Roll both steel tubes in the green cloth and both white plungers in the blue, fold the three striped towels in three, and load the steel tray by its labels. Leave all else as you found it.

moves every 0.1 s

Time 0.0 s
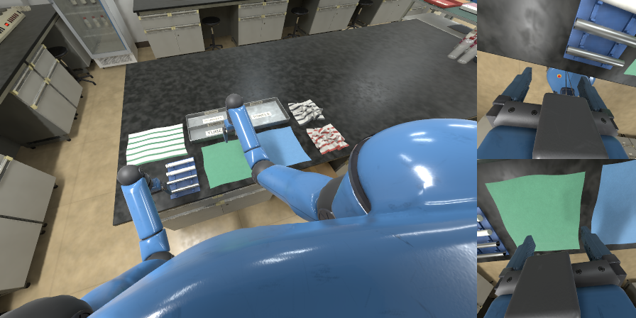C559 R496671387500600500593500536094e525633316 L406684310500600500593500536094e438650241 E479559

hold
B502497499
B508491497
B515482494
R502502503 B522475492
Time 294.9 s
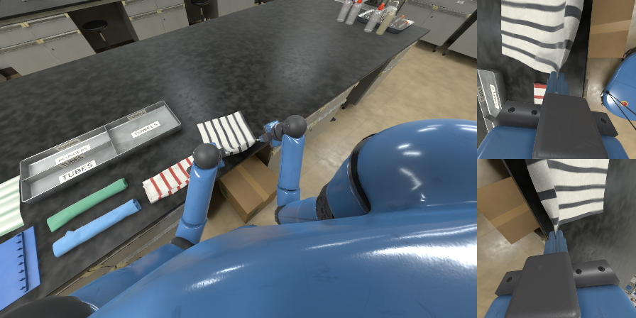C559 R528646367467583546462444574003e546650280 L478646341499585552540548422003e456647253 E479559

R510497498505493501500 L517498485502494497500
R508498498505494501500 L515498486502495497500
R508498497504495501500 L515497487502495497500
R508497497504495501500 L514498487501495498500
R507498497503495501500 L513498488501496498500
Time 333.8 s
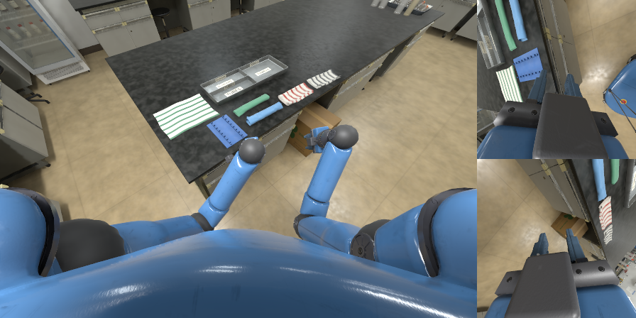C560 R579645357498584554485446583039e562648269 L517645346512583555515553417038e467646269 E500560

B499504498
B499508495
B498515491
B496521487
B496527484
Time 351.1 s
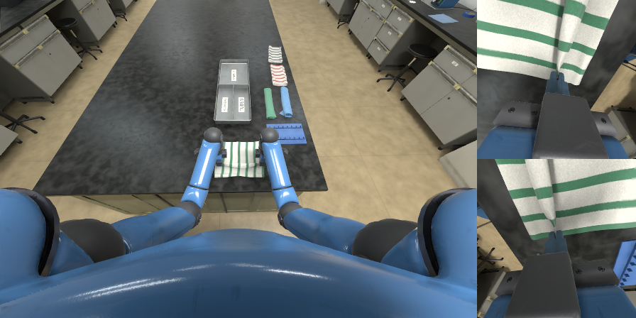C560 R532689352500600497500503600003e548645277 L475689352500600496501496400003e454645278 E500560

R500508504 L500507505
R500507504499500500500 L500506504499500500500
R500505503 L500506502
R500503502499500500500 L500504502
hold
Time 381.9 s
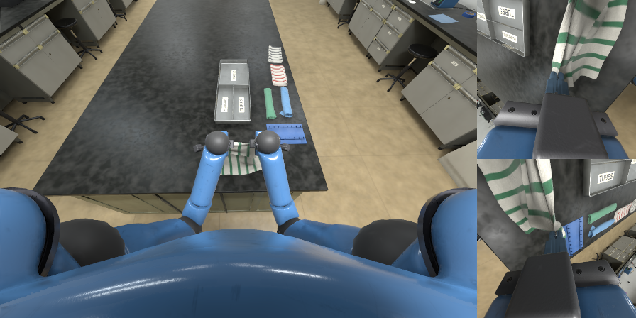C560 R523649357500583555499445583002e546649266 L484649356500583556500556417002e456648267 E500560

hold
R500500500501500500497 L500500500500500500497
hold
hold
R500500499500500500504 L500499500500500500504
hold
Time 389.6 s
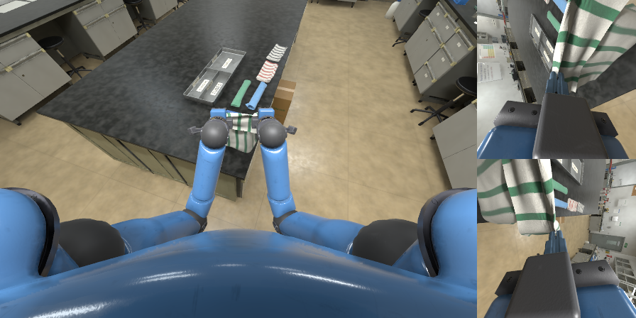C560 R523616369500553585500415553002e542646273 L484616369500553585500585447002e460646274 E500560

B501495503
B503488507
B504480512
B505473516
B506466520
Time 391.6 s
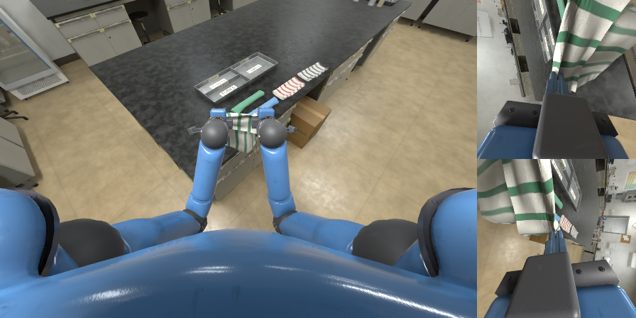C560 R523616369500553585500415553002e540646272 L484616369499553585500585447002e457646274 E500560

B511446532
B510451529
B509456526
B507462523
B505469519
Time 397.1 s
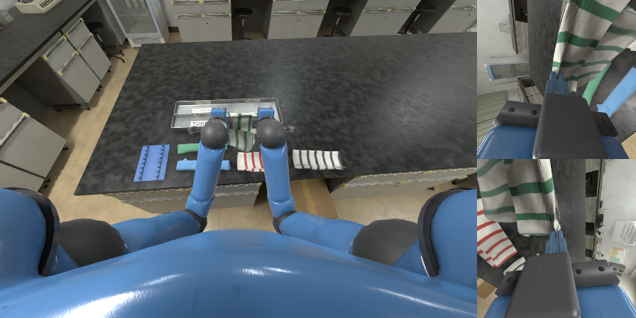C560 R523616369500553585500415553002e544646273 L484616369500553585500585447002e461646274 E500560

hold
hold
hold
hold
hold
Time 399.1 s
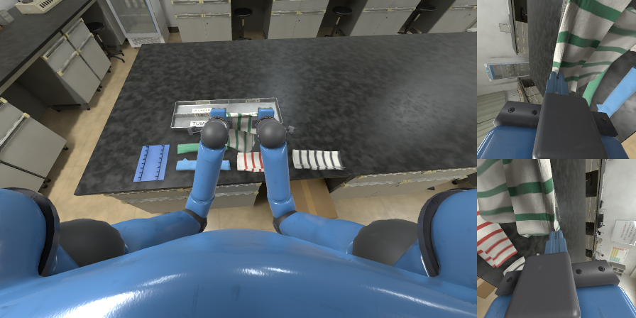C560 R523616369500553585500415553002e543646273 L484616369500553585500585447002e460646274 E500560

hold
hold
hold
hold
hold
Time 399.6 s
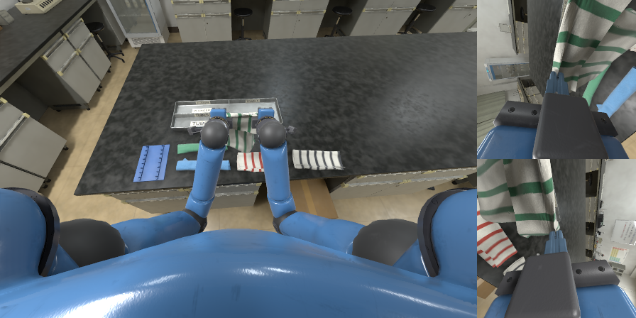C560 R523616369500553585500415553002e543646273 L484616369500553585500585447002e460646274 E500560

hold
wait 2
B503500500
B508499499
B516498498
B523498497
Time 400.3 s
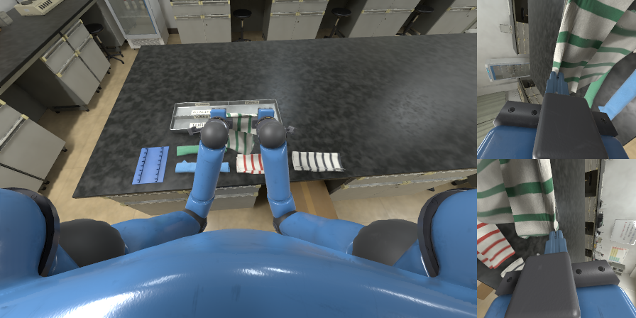C559 R523616370500553585500415553002e543647273 L484616369500553585500585447002e460646274 E500560

B528498496
B532497495
B534497495
B533497496
B530498496
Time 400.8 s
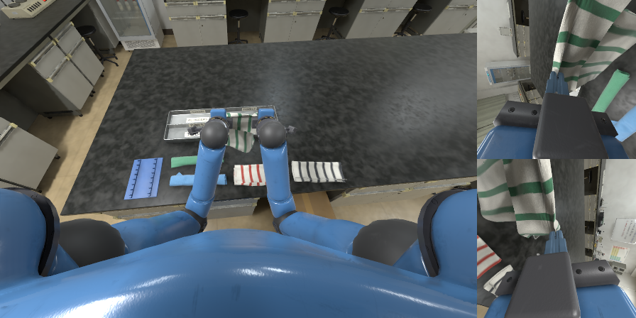C560 R523616369500554584500416554002e543646271 L484616369500553585500585447002e460646271 E500560

B527498496
B523498497
B516498498
B509499499
hold
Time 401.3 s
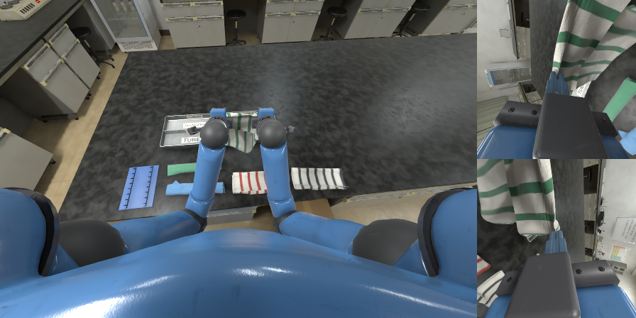C560 R523617369500554584500416554002e543646272 L484616369500554584500584446002e460646273 E500560

hold
hold
hold
hold
hold
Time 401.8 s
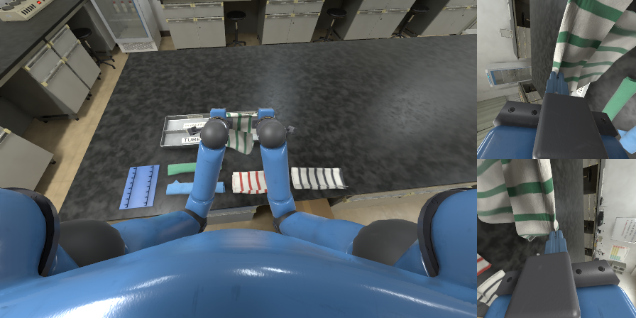C560 R523616369500553585500415553002e543646273 L484616369500553585500585447002e460646274 E500560

hold
hold
hold
R507498499501499500500 L508498498501499500500
R516496500502498500500 L516496497502498500500
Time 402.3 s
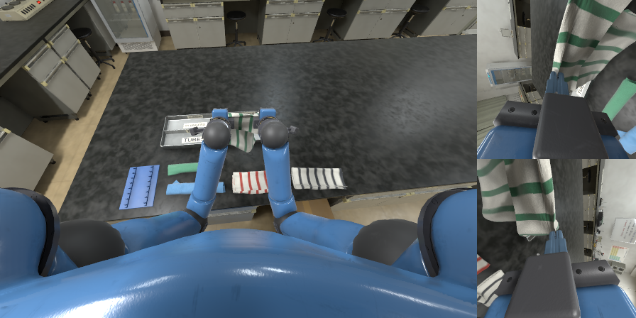C560 R525616369499553585499415553002e544647272 L486616369499553585500585447002e461646274 E500560

R523495500503497500500 L523495497503497500500
R526494500503497500500 L526494496503497500500
R526493499503497500500 L527494495503497500500
R525494499503498500500 L525494495503497500500
R520495500503498500500 L520495496502497500500
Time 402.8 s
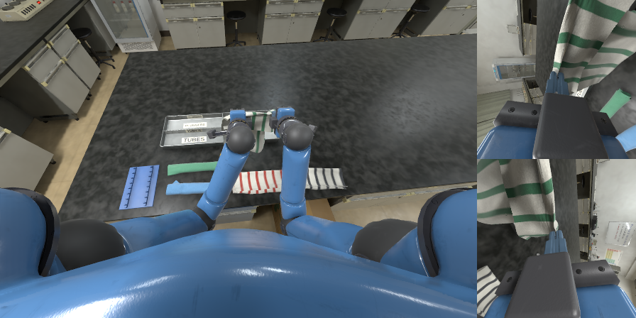C560 R538613369494548588497412548002e549648270 L499613366494548588503588452002e468644274 E500560

R515496500502498500500 L515496497502498500500
R509498500 L508498499
R503499500
hold
L499499500
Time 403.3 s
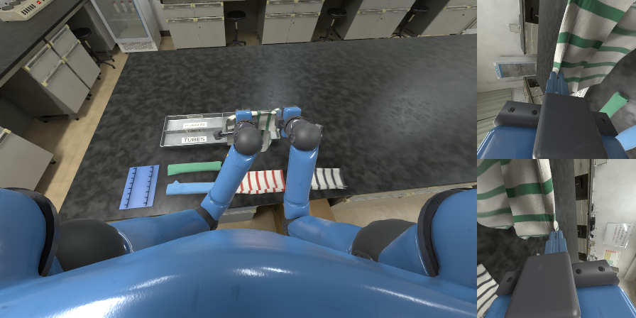C560 R542612369493547588496412547002e551648269 L503612366493547588504589454002e471643274 E500560

hold
hold
hold
L499500499
hold
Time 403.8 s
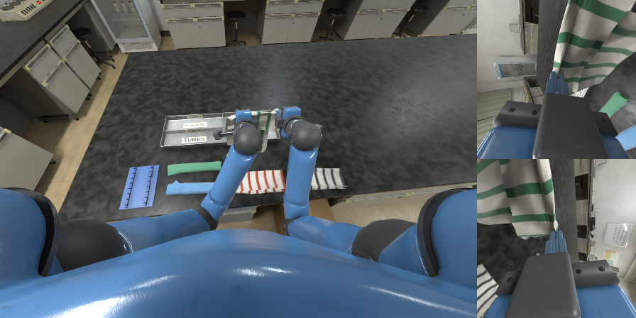C560 R541612369493547588496412547002e551648269 L502612366493547588504588454002e471643274 E500560

hold
hold
hold
R500501500 L500501500
R500505500e500506500 L500505500e500506501
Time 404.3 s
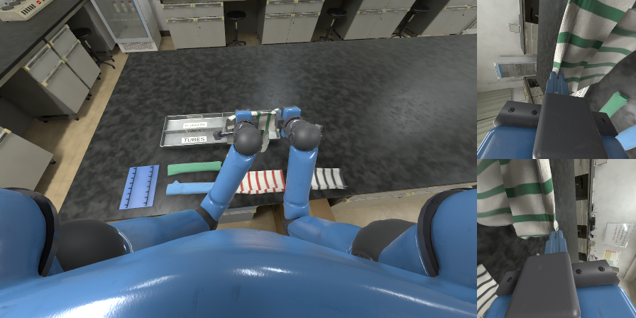C560 R541612369493547588496412547002e551648269 L502612366493547588504588454002e470643274 E500560

R500513500e500514501 L500513500e501514501
R500521500e500520499 L500521500e500520500
R500525500e501522496 L500525500e498522498
R500525500e501522496 L500525500e498522498
R500521500e500521499 L500521500e499521500
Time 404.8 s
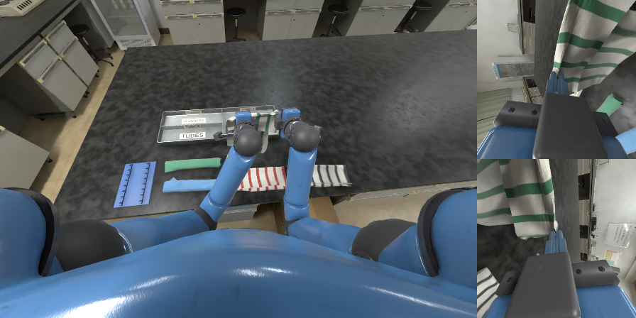C560 R541614369493547588496412547002e551647268 L503614366493547588504588454002e470643273 E500560

R500520500e500520500 L499520499e500520500
R500519500e500520501 L499519500e500520501
R500514500e500519505 L500514500e503519504
R500506500e499512507 L500506500e504511504
hold
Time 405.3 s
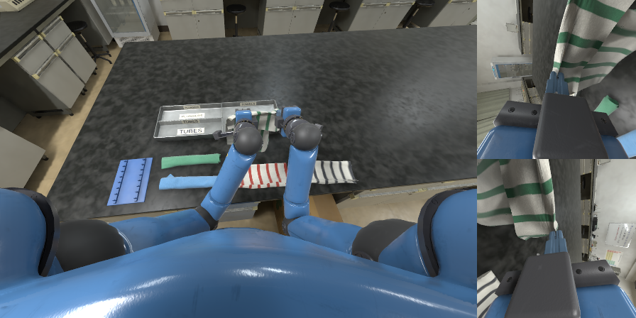C560 R541612369493547588496412547002e551648269 L502612366493547588504588454002e471643274 E500560

hold
hold
hold
hold
hold
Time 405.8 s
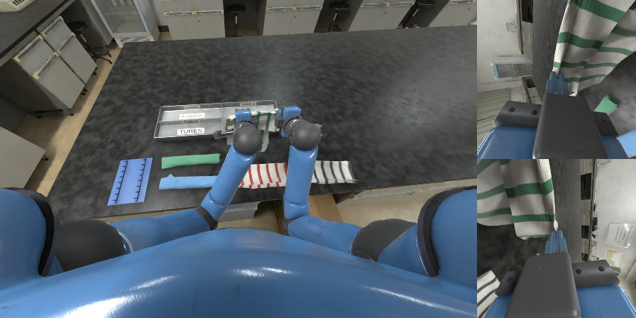C560 R541612369493547588496412547002e551648270 L502612366493547588504588454002e471643274 E500560

hold
R501500499
hold
hold
hold
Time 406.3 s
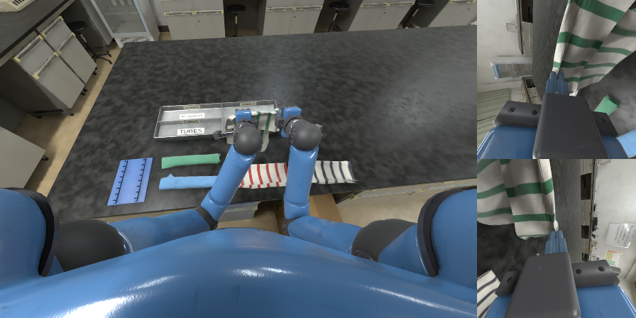C560 R541612369493547588496412547002e551648269 L502612366493547588504588454002e471643274 E500560

hold
hold
hold
hold
hold
hold
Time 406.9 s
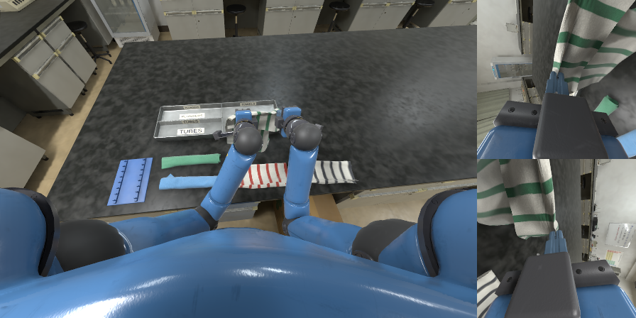C560 R541612369493547588496412547002e551648269 L502612366493547588504588454002e471643274 E500560

R499506503499500500500 L499506503499500500500
R499512507498500500500 L499512507497500499500
R499517510497500499500 L498517510496500499500
R499519512497500499500 L498519512497500500500
R498519513496500500500 L498520514497500500500
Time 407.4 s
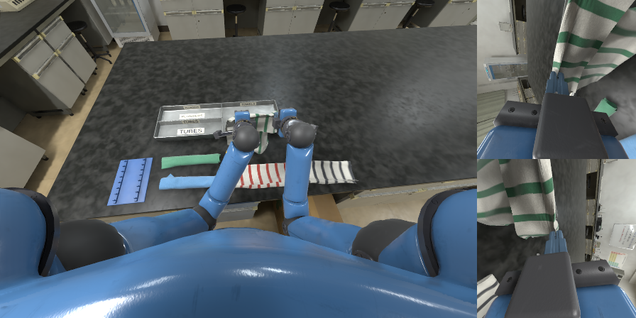C560 R541620374493551586496414551002e551648269 L502620371493551586504586449002e469644274 E500560

R498519514497500500500 L498519515497500499500
R499519516497500499500 L498519516497500499500
R499519517497500499500 L498519517497500500500
R499519519497500500500 L498519519497500500500
R498519521498500500500 L498519520497500500500
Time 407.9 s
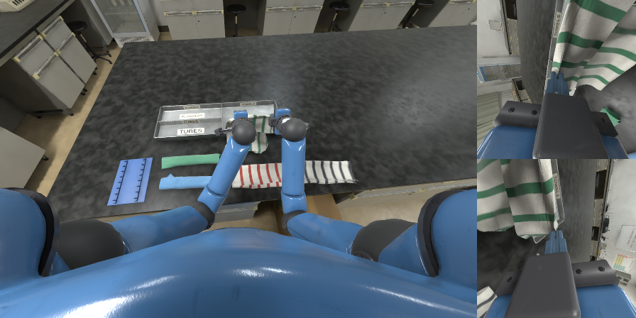C560 R540631384493556582495417556002e551647272 L501631381493556582505583444002e467643277 E500560

R498518522498500500500 L498518521498500500500
R498517522498500500500 L498517523498500500500
R499516523498500500500 L498516524498500499500
R499515524 L498515524
R498513524 L498513524
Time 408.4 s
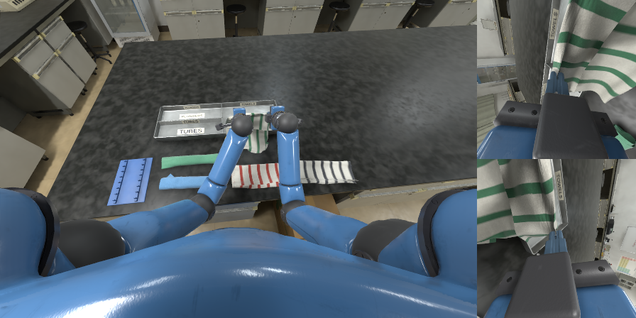C560 R539640397493559581495419558002e550645279 L500640394494559581505581441002e468641283 E500560

R498511524 L498511524
R498510525 L498509526
R498509527 L498509527
R498509528 L498509527500500500500
R498508527 L497508528
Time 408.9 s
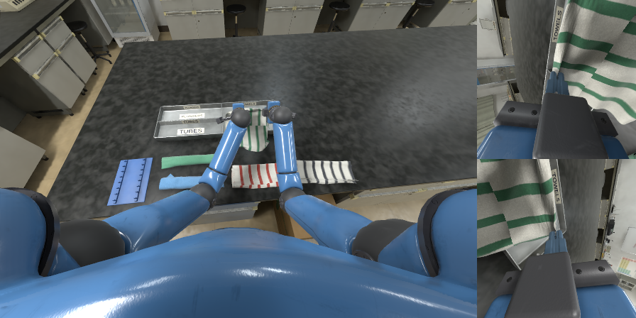C560 R538646411493559581495419558002e550641289 L499646408494559581505581441002e469636292 E500560

R498507526 L497507527
R498505525 L498505526
R498504525 L498504525
R498503524 L498503524
R498503524 L498502524501500500500
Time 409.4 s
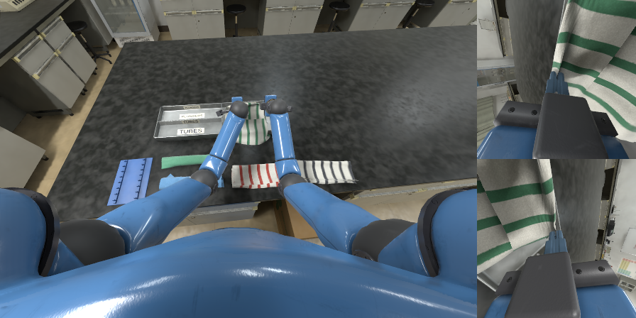C560 R536648425493559581495419558002e548634300 L497649422494559581505581441002e470629302 E500560

R498502525501500500500 L498502525
R498501525502500500500 L498502525502500500500
R498501523502501500500 L498501524
R499501521502501500500 L498501521502500500500
R499501519502500500500 L498500519502500500500
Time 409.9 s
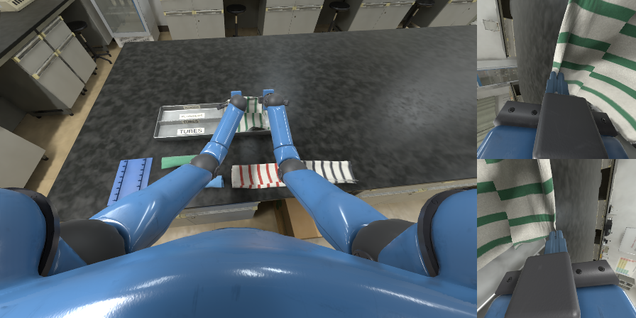C560 R535650438493556583496417556002e547625310 L496650435494556582505583444002e471619311 E500560

R499500515502500500500 L498500515502500501500
R499500511 L499499511
L499500505501500500500
R500499501
hold
